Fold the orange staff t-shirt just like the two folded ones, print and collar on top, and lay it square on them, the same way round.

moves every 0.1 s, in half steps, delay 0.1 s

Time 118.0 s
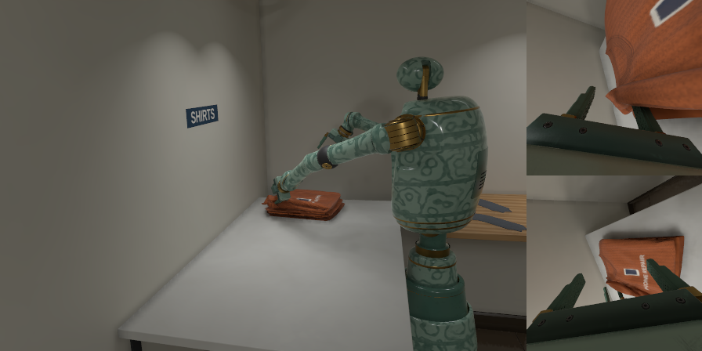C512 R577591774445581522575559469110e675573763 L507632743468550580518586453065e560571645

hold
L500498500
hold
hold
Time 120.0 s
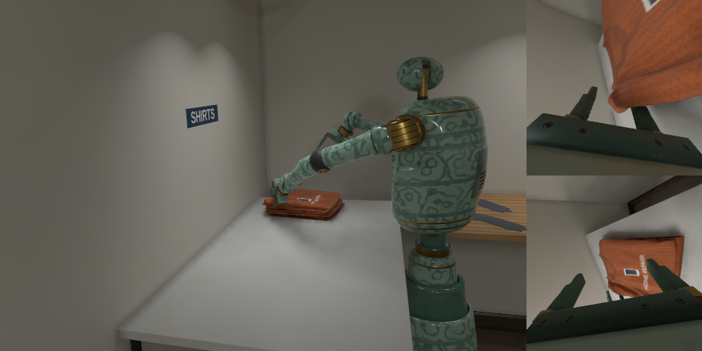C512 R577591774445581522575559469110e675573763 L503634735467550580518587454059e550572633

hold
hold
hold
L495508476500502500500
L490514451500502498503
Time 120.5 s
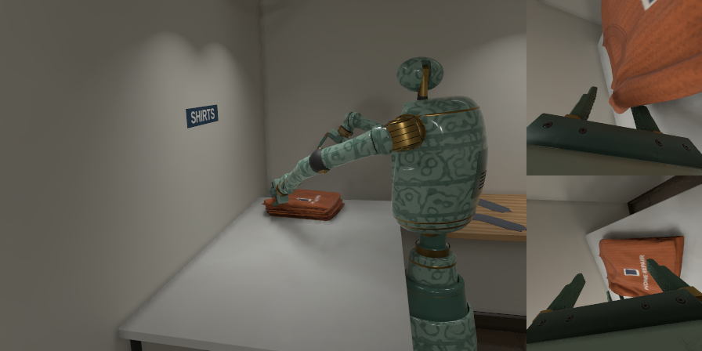C512 R577591774445581522575559469110e675573763 L503635733468550580518587453059e549572631

L488510436
L491500433500500500507
L496486438
L502472449500500500508
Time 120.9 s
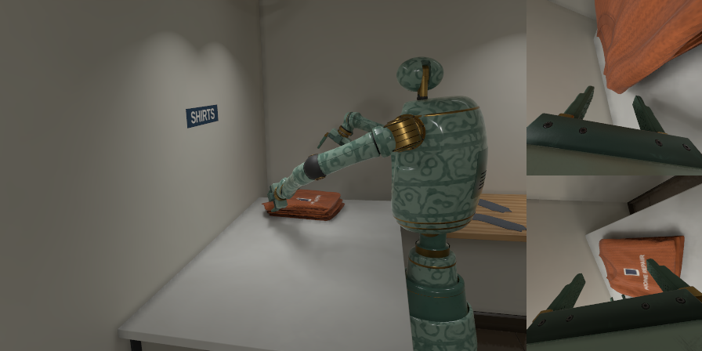C512 R577591774445581522575559469110e675573763 L501635719468550580519586453069e542575614

L511462467496496497500
L518454481493490496510
L525446487491484496500
L527442487489482494510
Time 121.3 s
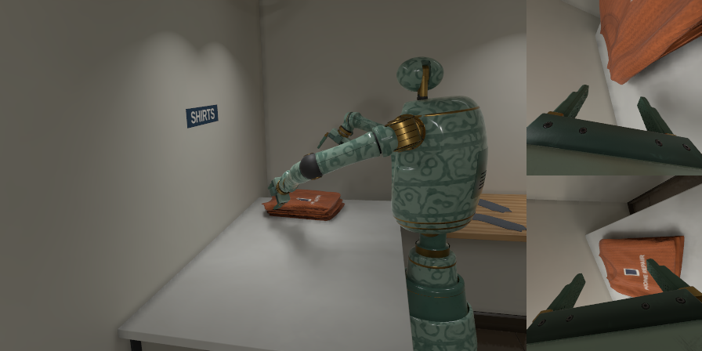C512 R577591774445581522575559469110e675573763 L504625713463555575524584451087e538570605

L527442487487482493500
L525444487487482493508
L523448486487482493500
L521454488489484494504
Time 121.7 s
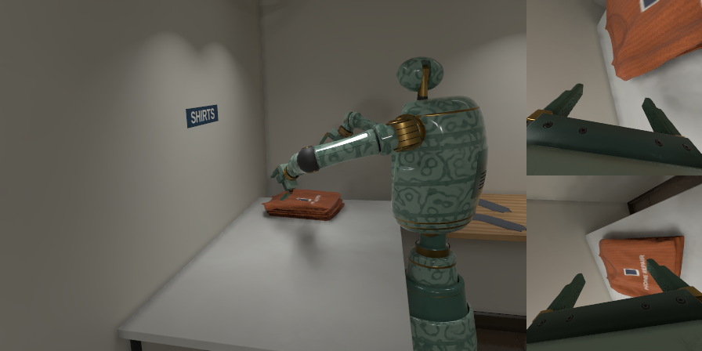C512 R577591774445581522575559469110e675573763 L510613710457563565535578448105e536563603

L516464491493488494500
L511476494495492495500
L507488497
hold
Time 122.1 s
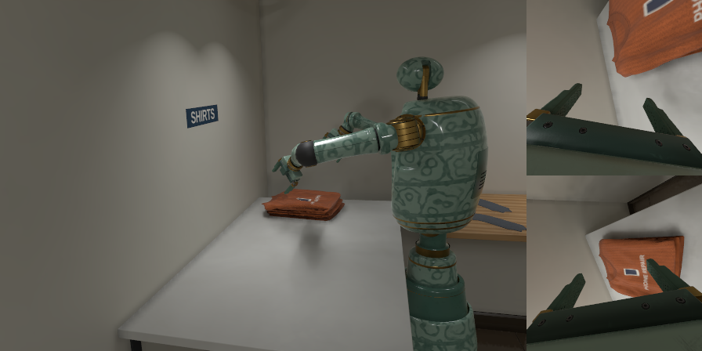C512 R577591774445581522575559469110e675573763 L512607709455567559540575447109e535559604

hold
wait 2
R502498500
R505498503 B500500502
R509500504500502500500 B500500504
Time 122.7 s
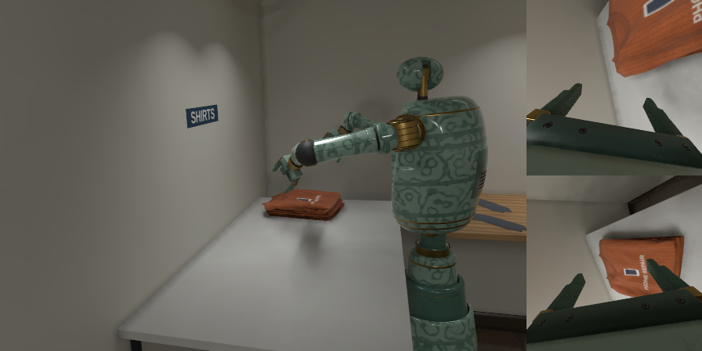C512 R577591774445581522575559469110e675572763 L512607708455567559541574447109e535559604

R511500504 B500500505
R511498504500502500500 B500500506
R515498507500504500500 B500500507
R518500510500504500500 B500500508
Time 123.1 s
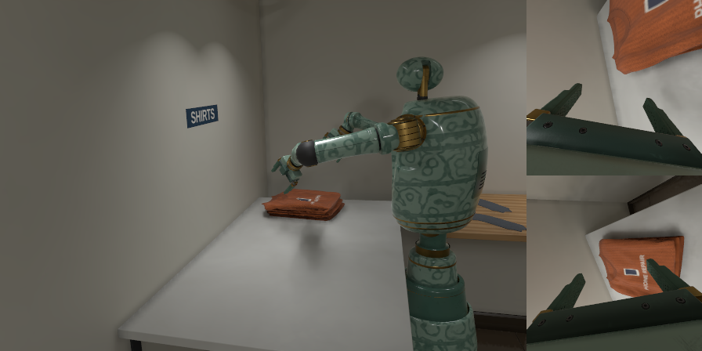C512 R577591774445581522575559469110e675572764 L511607706454567559542574448109e536559602

R520498510500504500500 B500500510
R524498511500504500500 B500500512
R526498513500506500500 B500500512
R528500514500506500500 B500500513
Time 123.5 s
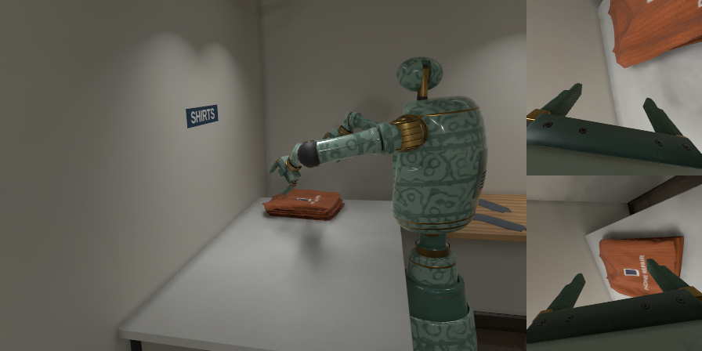C512 R577591774445581522574559469110e676571765 L508607701452567557543574449109e537559598

R529500516500506500500 B500500515
R533498517500506500500 B500500516
R535498517500506500500 B500500517
R537498520500508500500 B500500518
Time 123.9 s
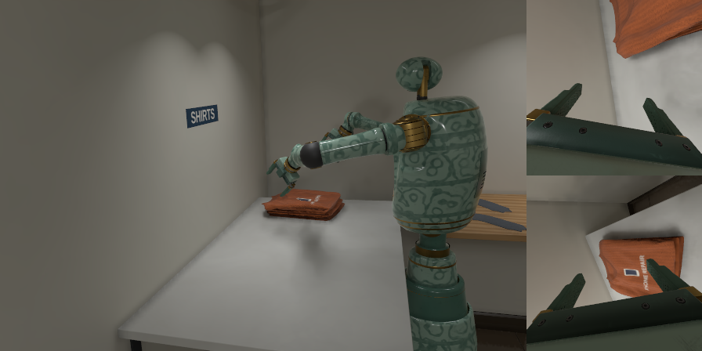C512 R577591774445581522574559469110e676569767 L505607694449567555546574451109e539559592

R539500520500508498500 B500500519
R539500520500508498500 B500500519
R541498521500508500500 B500500520
R544498523500508500500 B500500521
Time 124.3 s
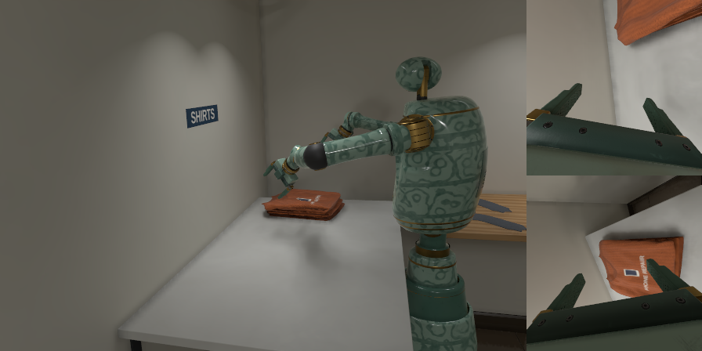C512 R577591774445581522574559469110e677565769 L502607684446567552549574454109e541559585

R546498524500508500500 B500500522
R546498524500508500500 B500500523
R546498524500510500500 B500500523
R548500524500510500500 B500500523
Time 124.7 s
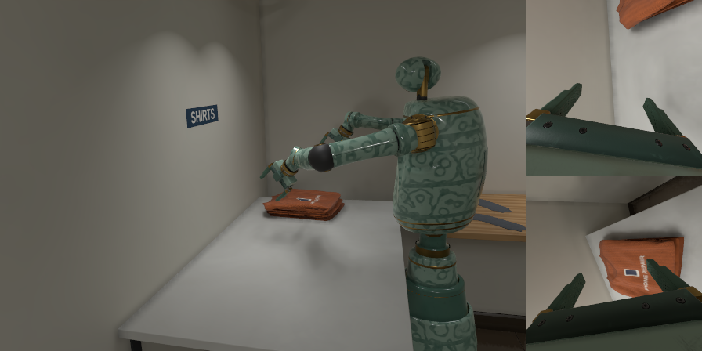C512 R577591774445581522574559469110e679558771 L499607674443567548552574458109e545559577

R548500524500508500500 B500500524
R548498526500508500500 B500500524
R548498526500510500500 B500500524
R550498526500510500500 B500500524
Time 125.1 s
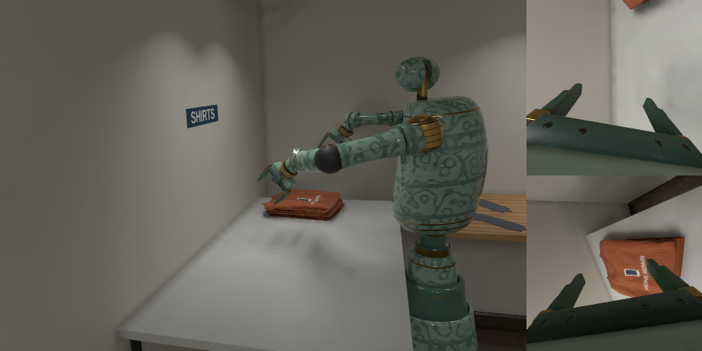C512 R577591774445580522574559469110e680545771 L496607662439567543554574461109e549559569

R552498525500510498500 B500500525
R552498525500510498500e539424481 B500500525
R550500526500510500500e535430479 B500500525
R548498524500508500500 B500500524
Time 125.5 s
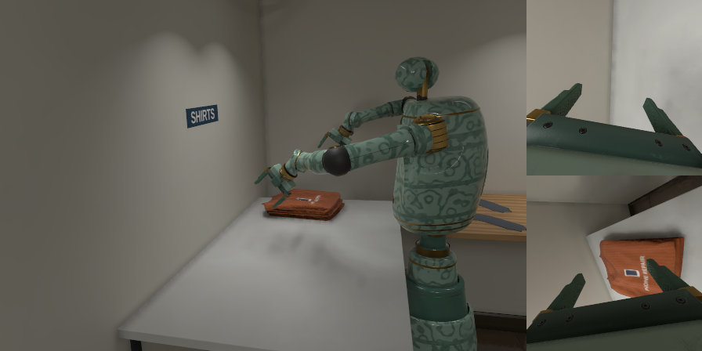C512 R577591774445581522574559469110e678530769 L494607649436567539557574466109e554559561

R550496526500508500500 B500500524
R550498526500510500500 B500500524
R548500524500510500500 B500500524
R546500524500508498500 B500500523
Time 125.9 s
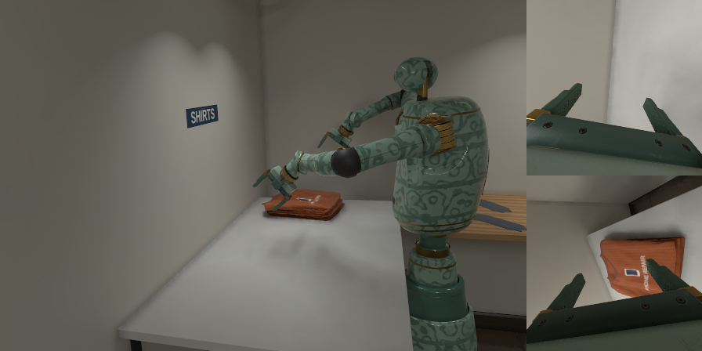C512 R577591774445580522574559469110e675520765 L494607637434567534560574470109e560559553

R546500524500508498500 B500500522
R546500524500510500500 B500500522
R544498523500510500500 B500500521
R540498523500508500500 B500500520
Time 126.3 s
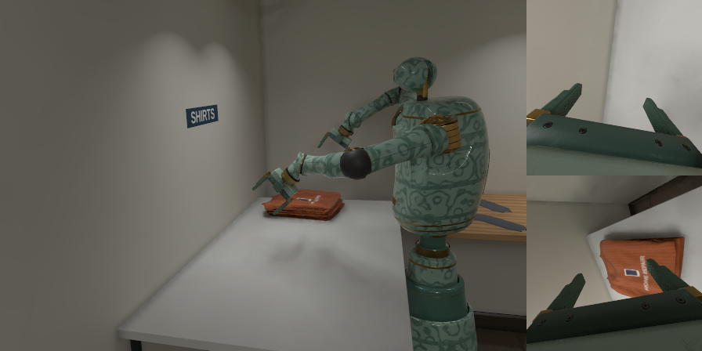C512 R578591774445580523574559469110e672514762 L494607626432567529562574474109e565559547

R541500521500508500500 B500500520
R539500520500508500500 B500500519
R537498518500506498500 B500500518
R535498517500506498500 B500500517
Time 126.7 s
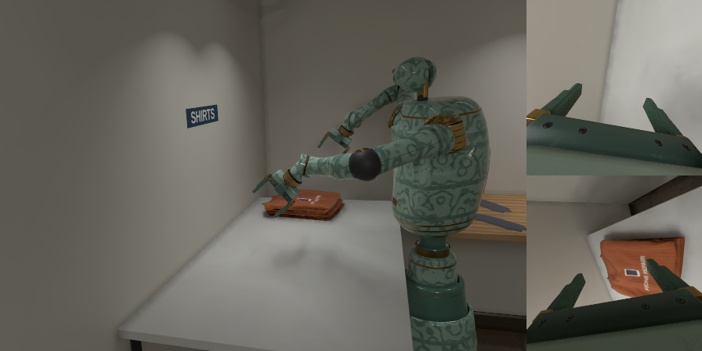C512 R578591774445581522574559469110e670510759 L494607617430567525563574478109e571559542

R533500517500506500500 B500500516
R529500516500506500500 B500500515
R527498516500506500500 B500500514
R526498513500506500500 B500500513
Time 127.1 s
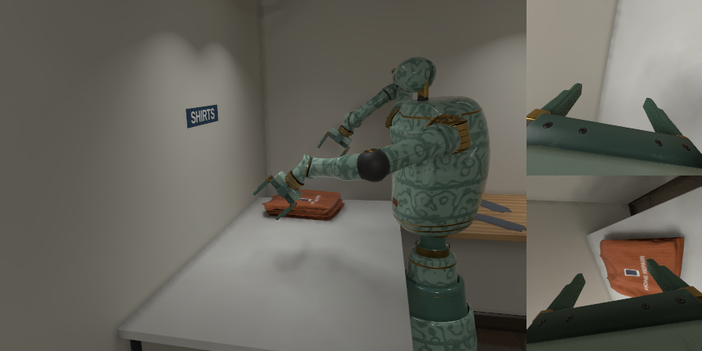C512 R577591774445581522574559469110e668507756 L495607609429567522564574481109e575559538

R522500511500504500500 B500500511
R520500510500504500500 B500500510
R518500510e513498495 B500500509
R516500509500502500500e511500496 B500500508
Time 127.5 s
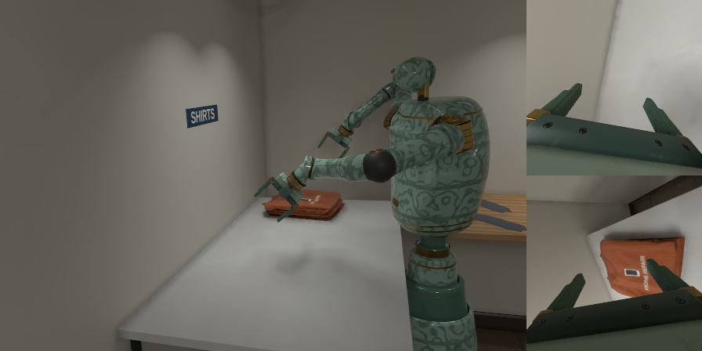C512 R577591774445581522574559469110e667506755 L496607604428567520564574483109e578559535

R513498507500504500500e507498495 B500500506
R509498504e505498495 B500500505
R507500504e503498496 B500500503
R505500503e502498498 B500500502
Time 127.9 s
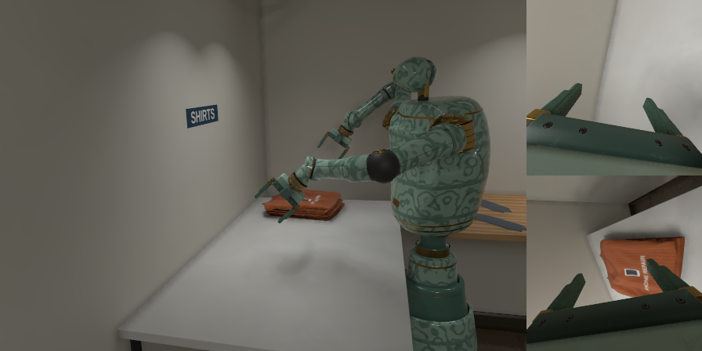C512 R577591774445581522574559469110e667505754 L497607602428567519565574484109e580559534

hold
hold
hold
R497502504
R492506509502498502500
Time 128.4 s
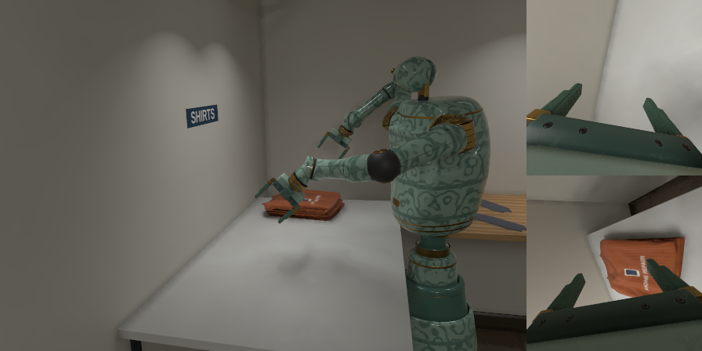C512 R577591774445581522574559469110e667505754 L497607601428567518565574484109e580559534

R487510514501496504500
R482512519501496504500
R477516524503494507500
R472520527503494507497
